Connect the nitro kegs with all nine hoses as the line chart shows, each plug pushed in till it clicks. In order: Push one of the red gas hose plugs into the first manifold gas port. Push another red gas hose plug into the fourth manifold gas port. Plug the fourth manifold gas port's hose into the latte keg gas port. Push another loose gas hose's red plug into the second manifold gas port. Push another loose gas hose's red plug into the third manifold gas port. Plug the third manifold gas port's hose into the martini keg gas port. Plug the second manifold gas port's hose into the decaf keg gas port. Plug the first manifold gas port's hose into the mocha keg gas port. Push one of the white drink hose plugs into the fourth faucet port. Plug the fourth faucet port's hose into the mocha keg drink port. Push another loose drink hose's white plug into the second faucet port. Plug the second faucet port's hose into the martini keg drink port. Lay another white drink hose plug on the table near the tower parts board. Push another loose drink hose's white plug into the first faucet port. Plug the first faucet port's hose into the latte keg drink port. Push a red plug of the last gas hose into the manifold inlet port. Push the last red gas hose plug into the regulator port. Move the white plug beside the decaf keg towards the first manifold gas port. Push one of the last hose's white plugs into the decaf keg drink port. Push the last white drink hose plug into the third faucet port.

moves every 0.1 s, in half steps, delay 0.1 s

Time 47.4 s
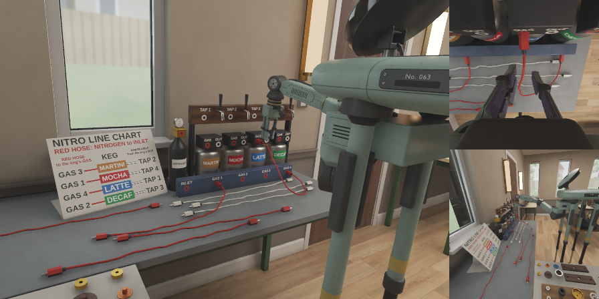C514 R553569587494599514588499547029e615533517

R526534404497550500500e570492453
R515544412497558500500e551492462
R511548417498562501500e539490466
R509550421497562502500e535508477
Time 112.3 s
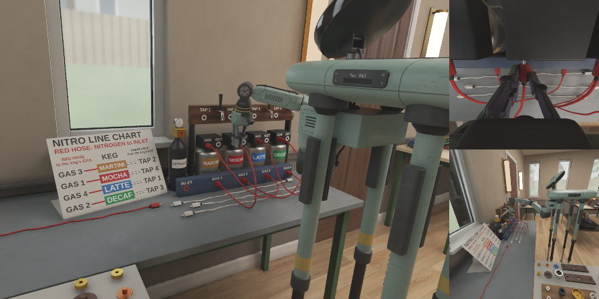C514 R517578582493599511586500551019e606536552

R494502512503500500500
R492502516
R489502518504500502500e493494500
R488504521
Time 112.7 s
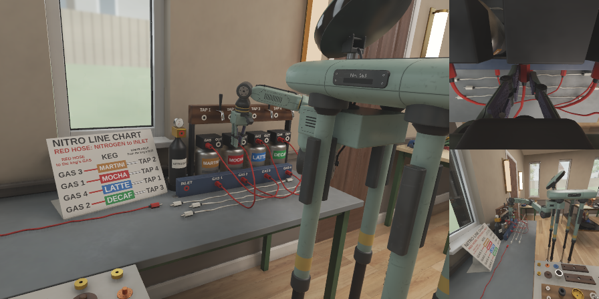C514 R516578583493599512586500551019e606536553

R488504524505500504500
R486504525
R487504522505500504500
R488504521
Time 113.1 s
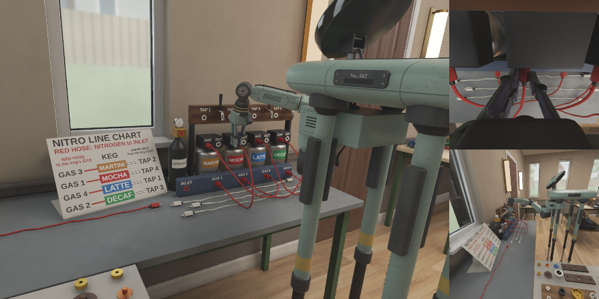C514 R515578584493599512586500551019e605535553

R490504520
R492502513504500502500
R498502507501500502500
R498500501
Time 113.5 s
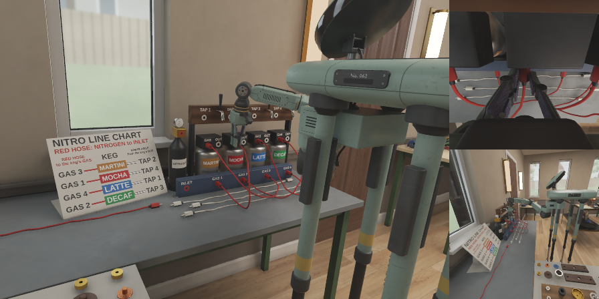C514 R515578584493599512586500551019e604535553

R500500497500500500500
R502500496
hold
hold
R500500500500500500510
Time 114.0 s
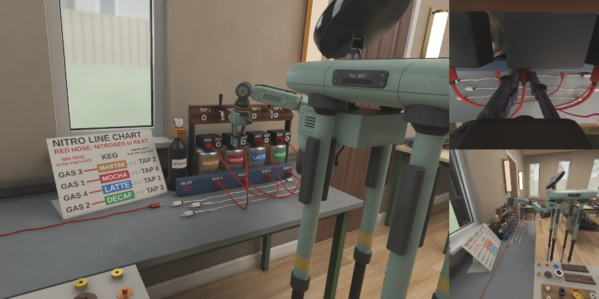C514 R515578584493599512586500551019e605535553

R500498500
R502484496
R508468487
R525458459e525472479
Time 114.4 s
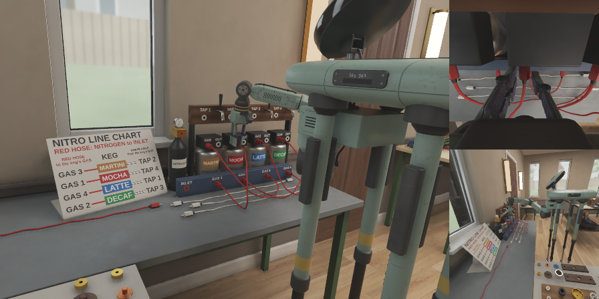C514 R516574583493599512586500551029e605534552

R538460430499498498500
R535472402497488500500
R520488389498474501500e537498480
R486502393500456500500
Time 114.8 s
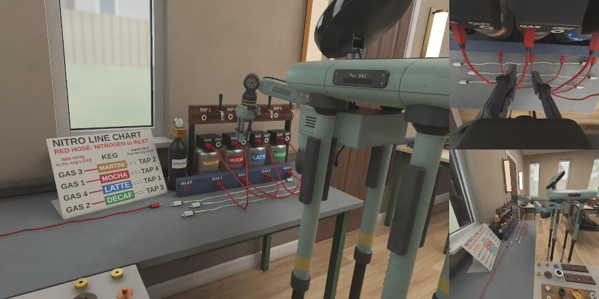C514 R522568567492599511583500556029e612531548

R458510402499442498500
R441516410497436500500
R439518414497434500500e441516531
R437522415498436501500e434512529
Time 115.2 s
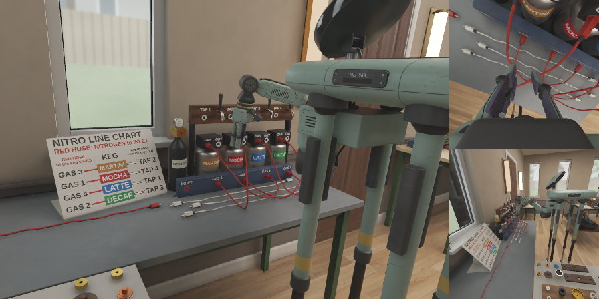C514 R513571546489599507552500585029e609533550

R434526417498436501500e425516530
R431536417498436501500e414526531
R427548417500436500500e404528529
R425558419500440500500e401530524
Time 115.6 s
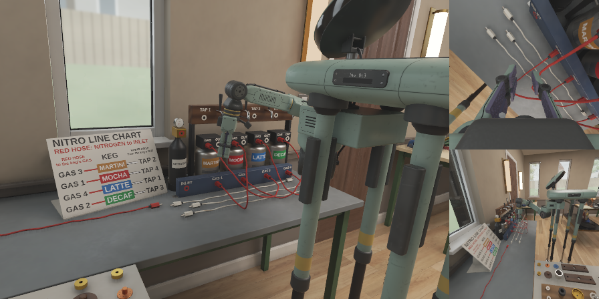C514 R499577528487599501507500600029e592537557

R425564426498444501500e399530515
R426572430498448501500
R427580435500452503500
R435584446500460503500
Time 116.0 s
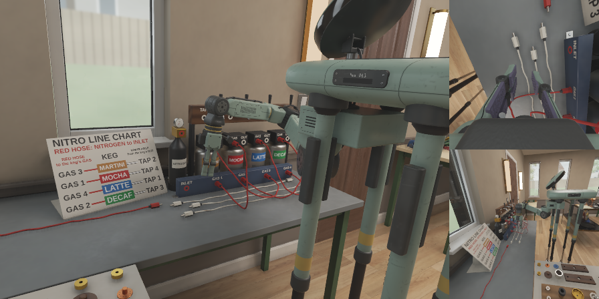C514 R483592512488599495466500594029e570543560

R447586455500466503500e429544495
R462584469498476501500e453542497
R478574484498488501500e474540499
R491556494500496503500e494530502
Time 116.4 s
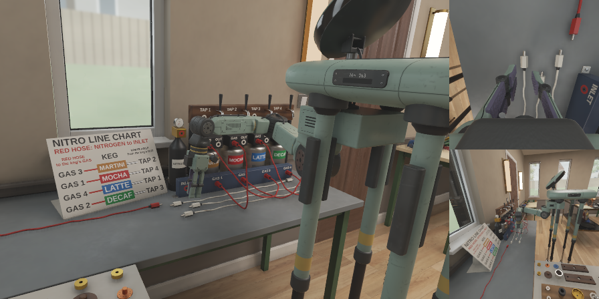C514 R473610503489599492445501584029e554553560

R497536500e501518502
R500518500
R501510502500500500500
hold
